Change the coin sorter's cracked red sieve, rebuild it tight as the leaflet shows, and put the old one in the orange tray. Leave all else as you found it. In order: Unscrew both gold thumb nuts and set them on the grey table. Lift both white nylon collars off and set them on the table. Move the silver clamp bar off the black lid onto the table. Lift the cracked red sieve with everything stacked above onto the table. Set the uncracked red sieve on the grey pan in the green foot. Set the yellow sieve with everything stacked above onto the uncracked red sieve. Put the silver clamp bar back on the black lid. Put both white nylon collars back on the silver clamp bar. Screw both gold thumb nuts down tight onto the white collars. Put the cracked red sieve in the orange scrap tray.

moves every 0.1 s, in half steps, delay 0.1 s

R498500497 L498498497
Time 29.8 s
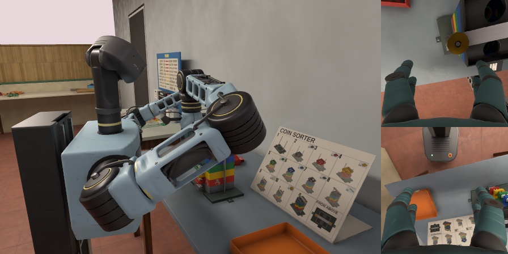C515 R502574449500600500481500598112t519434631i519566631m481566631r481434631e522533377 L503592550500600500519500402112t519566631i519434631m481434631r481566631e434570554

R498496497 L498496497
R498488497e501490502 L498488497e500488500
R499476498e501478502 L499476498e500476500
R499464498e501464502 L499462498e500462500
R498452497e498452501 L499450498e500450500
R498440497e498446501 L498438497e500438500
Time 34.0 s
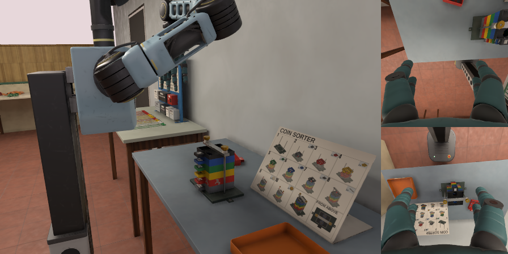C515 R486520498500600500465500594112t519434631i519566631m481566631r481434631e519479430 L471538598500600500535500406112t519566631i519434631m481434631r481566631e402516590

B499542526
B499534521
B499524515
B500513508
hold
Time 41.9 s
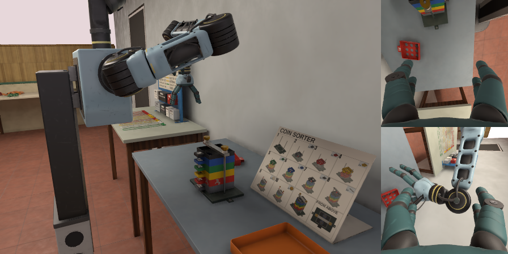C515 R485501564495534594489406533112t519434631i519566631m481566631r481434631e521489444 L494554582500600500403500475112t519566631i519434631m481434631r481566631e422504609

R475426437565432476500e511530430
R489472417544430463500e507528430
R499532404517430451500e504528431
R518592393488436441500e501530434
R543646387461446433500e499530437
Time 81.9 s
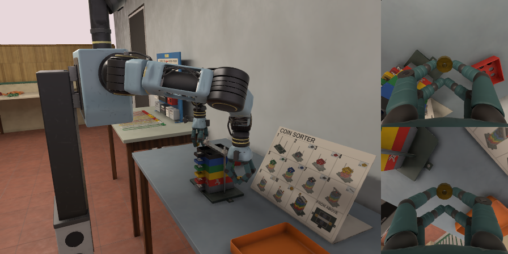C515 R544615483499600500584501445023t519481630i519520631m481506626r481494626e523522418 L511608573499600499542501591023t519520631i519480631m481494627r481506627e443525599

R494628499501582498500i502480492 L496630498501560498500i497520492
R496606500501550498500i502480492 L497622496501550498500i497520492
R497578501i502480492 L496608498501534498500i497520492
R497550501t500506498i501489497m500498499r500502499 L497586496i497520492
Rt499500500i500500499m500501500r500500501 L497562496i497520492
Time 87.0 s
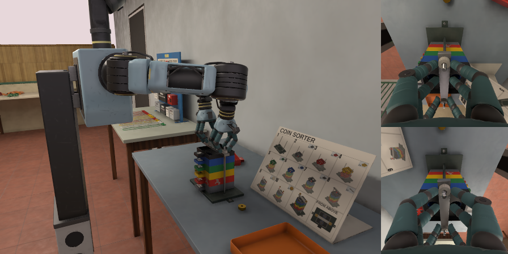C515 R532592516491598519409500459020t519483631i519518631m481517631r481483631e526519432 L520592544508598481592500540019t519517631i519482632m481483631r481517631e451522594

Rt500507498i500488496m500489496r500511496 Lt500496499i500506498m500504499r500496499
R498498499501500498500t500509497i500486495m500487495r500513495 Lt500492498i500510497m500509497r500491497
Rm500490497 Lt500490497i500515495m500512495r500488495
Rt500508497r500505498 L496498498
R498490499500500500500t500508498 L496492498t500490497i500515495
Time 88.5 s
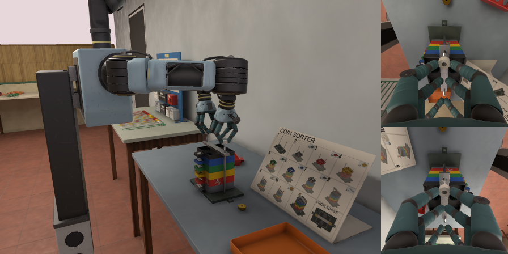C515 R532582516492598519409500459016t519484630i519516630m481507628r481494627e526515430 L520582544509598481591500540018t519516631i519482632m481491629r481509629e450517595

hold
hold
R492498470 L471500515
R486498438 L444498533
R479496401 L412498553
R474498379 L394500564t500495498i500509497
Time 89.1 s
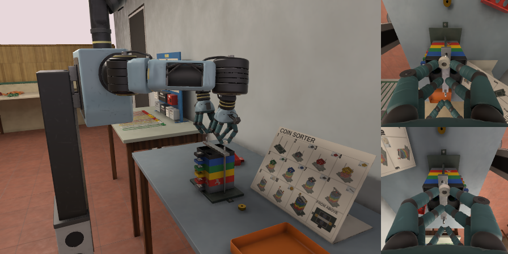C515 R532582512492598519409500459016t519484630i519516630m481507628r481494627e526515426 L517582546509598481592500540018t519516631i519482632m481491629r481509629e447517597

R472510369e462494380 L384512571t500494498i500510497m500501499r500499499
R474528370 L387528570t500493498i500511496m500503499r500497499
R478560389 L403560560t500492497i500513495m500504498r500496498e405512532
R482590412 L424590548i500514495m500504498r500495498e429522519
R487616443 L450616531i500513496m500502499r500498499e466530506
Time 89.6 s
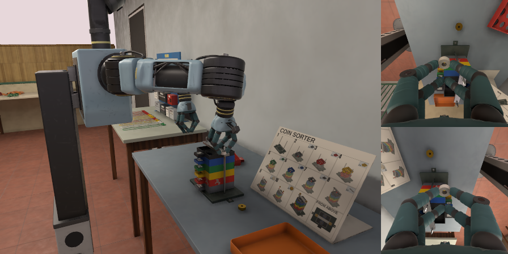C515 R527585488492598520409501460016t519484630i519516630m481507628r481494627e518515403 L496586560509598481592499540017t519516631i519483631m481493629r481508629e426518608

R494630466 L472630517t500496499i500508497m500498501r500502501
R496636485 L487638509t500495498i500510496m500499500r500501500
R497640492 L494640504t500494498i500511496m500501500r500499500
R497640496 L496640500t500493498i500513496m500503499r500497499
R496638498 L496636498t500491497i500514495m500504498r500496498
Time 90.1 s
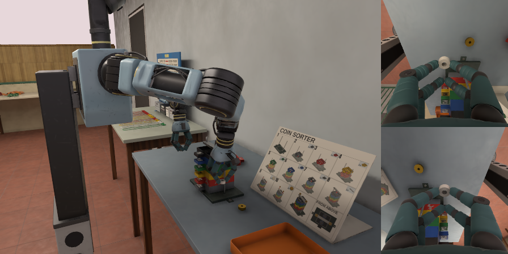C515 R526611481491598519409500459016t519484630i519516630m481507628r481494627e517523403 L490611564508598481592501539017t519516631i519483631m481492628r481508629e423526608

R496626498501502498500e508554548 L496626500i500515495m500504498r500496498
R498610499 L498610499m500504498r500496498
R498582499 L498584499502498496500t500491497
R498558499t500505498i500491497m500498499r500502499 L498560499t500493498i500511496m500503499r500497499
R498532499t500502499i500497499m500499500r500501500 L498532499t500498500i500504499m500501500r500499500
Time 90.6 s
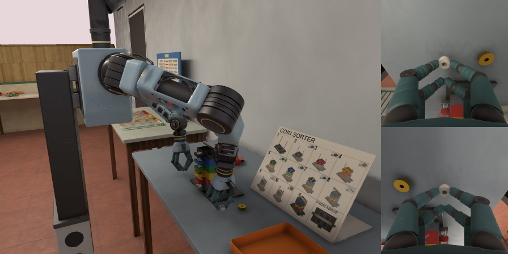C515 R526636480491598519408499460016t519484630i519516630m481507628r481494627e518534411 L489636564508598481592501539017t519516631i519483631m481493628r481506628e429537602

Rt500499500i500501500m500501500r500499500 L500514500501498498500t500501500i500499500m500499500r500501500
Rt500497500i500503500m500503500r500497500 Lt500503500i500497500m500497500r500503500
Rt500495500i500505500m500505500r500495500 Lt500505499i500495500m500495500r500505500
Rt500488500i500512500m500515502r500485502 Lt500512500i500487500m500484502r500516502
Rt500492501i500508501m500516503r500484503 Lt500513499i500485499m500484502r500516502
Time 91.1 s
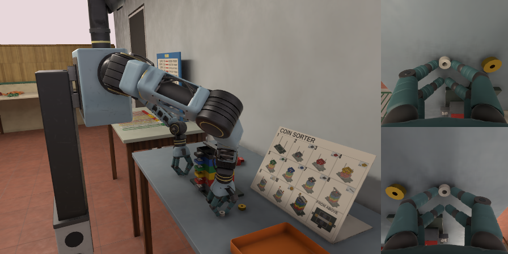C515 R526640480492598519408500460022t519481631i519519631m481509628r481491628e518536413 L490640564509598481591499540021t519519631i519482631m481491628r481509628e430539601

Rt500495500r500486502 Lt500510500i500485500m500486502r500514502
Rt500499500m500508501r500491501 Lt500506500i500489500
R498486499500498500500i500501500r500495501 L498484499t500501500i500490500m500494501r500506501
R497462501502498501500m500503501 L498456499i500493500
R507440512507498503500t500488500i500512500m500513501r500487501 L498420499t500497500i500501500r500503500e485460522
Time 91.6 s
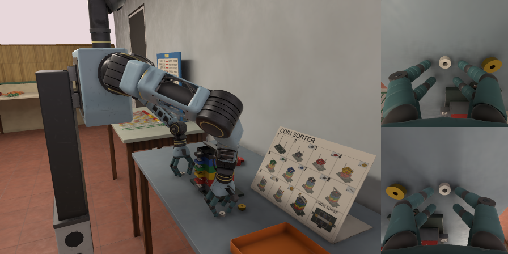C515 R526640480492598519408500460038t519473631i519527631m481525630r481474630e518536413 L490640564509598481591499541050t519532631i519466630m481474631r481526631e430539601

R521430535514500507500t500481500i500519499m500520500r500481500 L496390498i500506500m500498500r500502500e478446527
R540436559522500510500i500517500r500483500 L496372498502500501500i500507500e475438528
R552452581526500510500t500491500 L498364499503500504500e477438525
R559470586528500511500m500505500 L500362500506500505500
R554480581528500511500 L500360500508500506500
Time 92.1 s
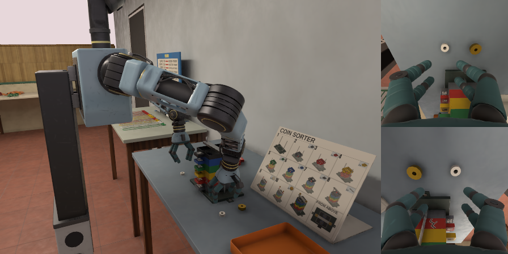C515 R531628488487595528409500459073t519455631i519544631m481544631r481457631e519533412 L489619564509598482591499541044t519529631i519469630m481471631r481529631e425529607

R541488562523500509500 L503360495510502507500
R525492536515500505500 L506362487510502507500
L522372473510502507500
L544388455508500506500
L567414434508500506500e601464464
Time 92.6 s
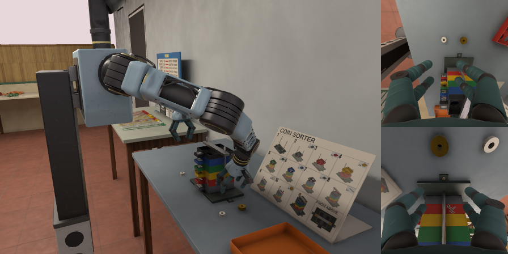C515 R539625500481589541409500459075t519454631i519545631m481546631r481455631e520537419 L491592563506599489591499540043t519529631i519470630m481471631r481529631e424519609

L585446419508500506500
L595472408511500505500
L599488403511500505500
L599494403510500503500
L598498403510500503500
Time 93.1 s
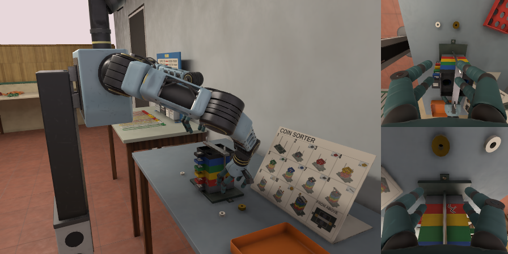C515 R539625500481589541409500459075t519454631i519545631m481546631r481455631e520537418 L507581548501600495591501541043t519529631i519470630m481471631r481529631e447514598

L588506414
L569518429504500500500
L547522452
L526520473
L512512488
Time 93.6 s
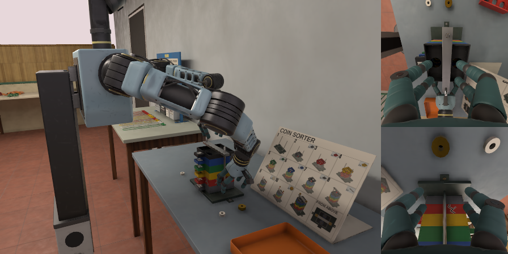C515 R539625500481589541409500459075t519454631i519545631m481546631r481455631e520537418 L524583532498600500591501541043t519529631i519470630m481471631r481529631e465516579

hold
hold
hold
hold
hold
hold
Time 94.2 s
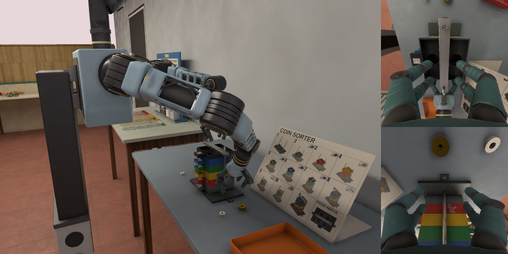C515 R539625500481589541409500459075t519454631i519545631m481546631r481455631e520537418 L526584530500600500591500541043t519529631i519470630m481471631r481529631e466517576

L496500503
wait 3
L495518502
L495536502
L495548502
L496548500
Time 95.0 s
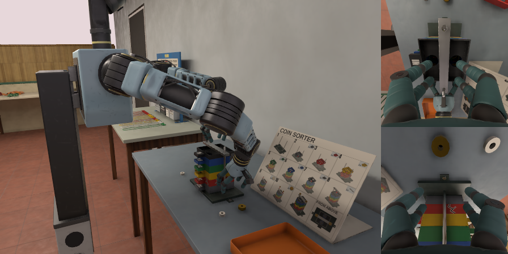C515 R539625500481589541409500459075t519454631i519545631m481546631r481455631e520537418 L526587530500600500591500541043t519529631i519470630m481471631r481529631e466518577

L496540500501500498500
L496532500t500495500i500505500m500506500r500494500
Lt500489500i500511500m500512500r500488500
L496508500t500488500i500511500m500512500r500488500
Lt500496500i500510500m500505500r500495500
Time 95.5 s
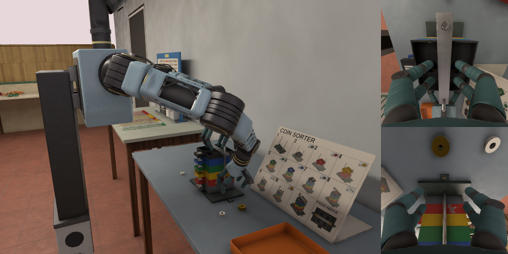C515 R539625500481589541409500459075t519454631i519545631m481546631r481455631e520537418 L526595530500600500591500541035t519525631i519474631m481475631r481525631e466522576

Lt500496500i500504500m500504500r500496500
Lt500499500i500499501m500501500r500499500
L497500501t500493498i500508498m500510497r500490497
Lt500488495i500517493m500519492r500481492
L497498501t500484494i500524489m500525489r500475489
L497490501r500477489
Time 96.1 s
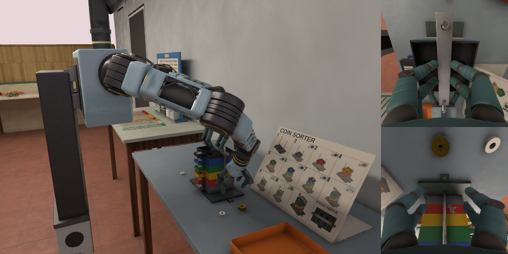C515 R539625500481589541409500459075t519454631i519545631m481546631r481455631e520537418 L526595530500600500591500541019t519517630i519482631m481482631r481517631e466522576

L496480500t500486494
L496466500
L496456500
L497448501
L497446501
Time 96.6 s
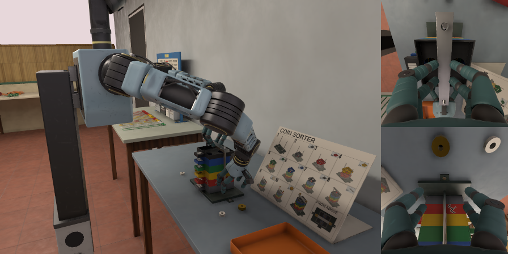C515 R539625500481589541409500459075t519454631i519545631m481546631r481455631e520537418 L526590530500600500591500540018t519517630i519482630m481482631r481517630e466520576

L497456501
L496470500
L496484500
hold
L497496501
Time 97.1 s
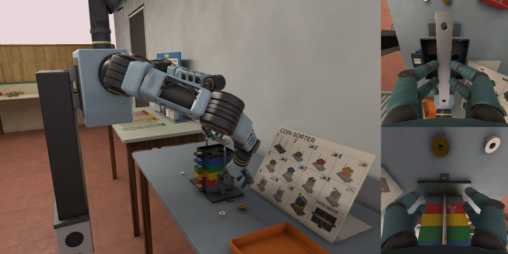C515 R539625500481589541409500459075t519454631i519545631m481546631r481455631e520537418 L526583530500600500591500541018t519516630i519482630m481482631r481517630e466517577

hold
hold
L491498529
L484496561
L475496599
L468496622
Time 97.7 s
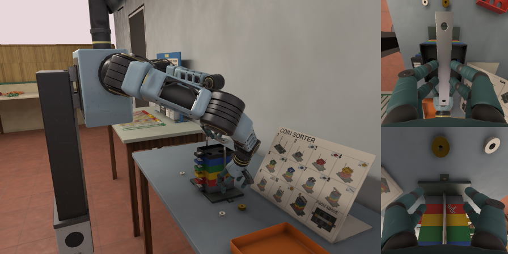C515 R539625500481589541409500459075t519454631i519545631m481546631r481455631e520537418 L525583535500600500591500541018t519516630i519482630m481482631r481517630e464516580

L465496634
L464496636
L464496636
L464496636e434490555
L464496636
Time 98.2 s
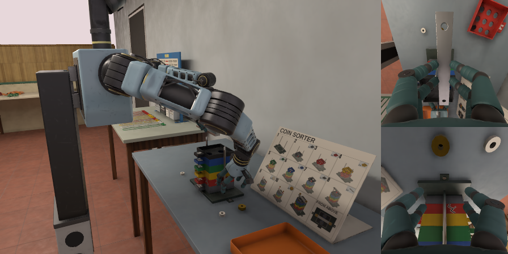C515 R539625500481589541409500459075t519454631i519545631m481546631r481455631e520537418 L519583562501600500591500541018t519516630i519482630m481482631r481517630e451516594

L466496637
L466498637
L466496637
L464496636
L465498634
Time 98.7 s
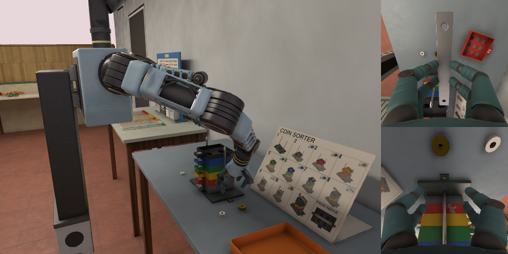C515 R539625500481589541409500459075t519454631i519545631m481546631r481455631e520536418 L512582590500600500591500541018t519516630i519482630m481482631r481517630e438515603

L466508632
L468524627
L471556606
L478588578
L487616545
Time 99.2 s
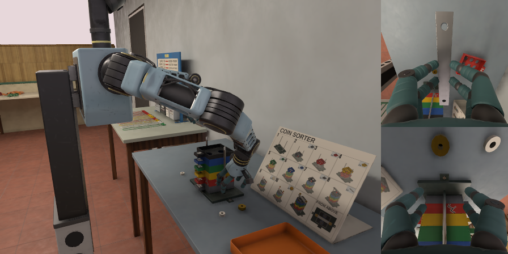C515 R539625500482589541409500459075t519454631i519545631m481546631r481455631e520536418 L506587615500600499591500541018t519516630i519482630m481482631r481517630e431516607

L494630522503502499500
L498636504
L497638496
L498638495
L498638495
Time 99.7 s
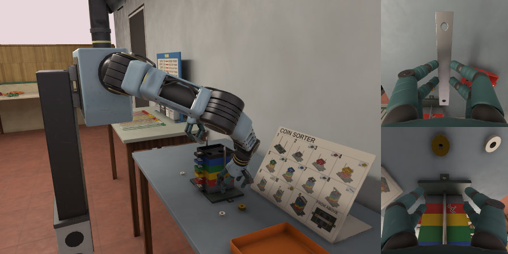C515 R539625500482589541409500459075t519454631i519545631m481546631r481455631e520536418 L505614620500600500592501540018t519516630i519482630m481482631r481517630e436527603

L498630495
L500616496
L500588496
L499562493t500490497i500518493m500519492r500483493
L497536492t500497499i500506498m500507498r500494498
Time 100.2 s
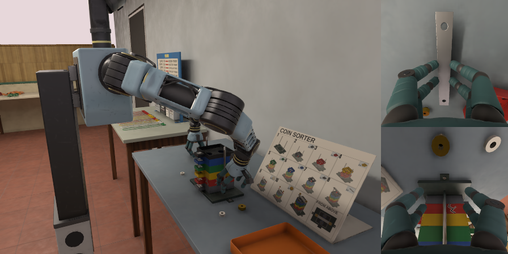C515 R539625500482589541409500459075t519454631i519545631m481546631r481455631e520536418 L505638620500600500592500540018t519516630i519482630m481482631r481517630e445542591

Lt500501500i500499500m500499500r500501500
Lt500503500i500497500m500497500r500503500
L497498496500498500500t500504500i500495500m500495500r500505500
Lt500511500i500489500m500489500r500511500
Li500492500
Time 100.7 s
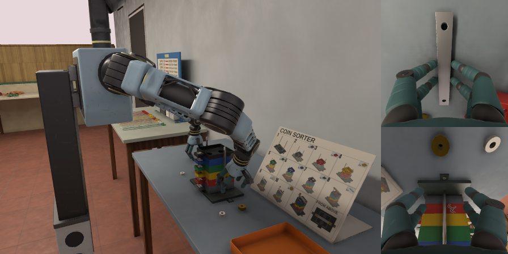C515 R539625500482589541409500459075t519454631i519545631m481546631r481455631e520536418 L505641620500600500592500540026t519521630i519478631m481479631r481521631e449546585

Lt500506500m500494500r500507500
hold
R497498501 L497482496
R496498505500502500500 L496454494
L499436475498500499500t500513500i500487500m500488500r500512500
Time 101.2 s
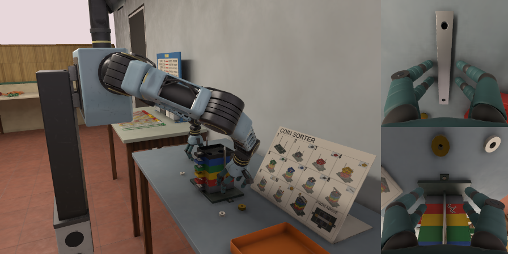C515 R539625500481589541409500459075t519454631i519545631m481546631r481455631e520536419 L506640620500600500591500541041t519529631i519471631m481471631r481529631e449546585

R494498504 L501432438493500497500t500517500i500483500m500483500r500516500
L504446404486500493500m500485500e460454552
L509462380478502490500t500507500
L511476370474502490500
L513484366470500488500
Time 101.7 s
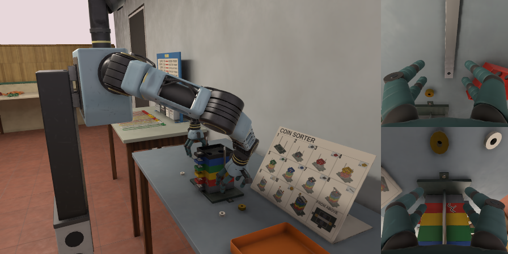C515 R539625501482589541408500460075t519454631i519545631m481546631r481455631e520536419 L507630605504600494592499540074t519545631i519455631m481456631r481544631e439536598

L514486365469500490500
L513486366470500488500
L514486365470500488500
L514486365470500488500
R498500499 L512488373470500488500
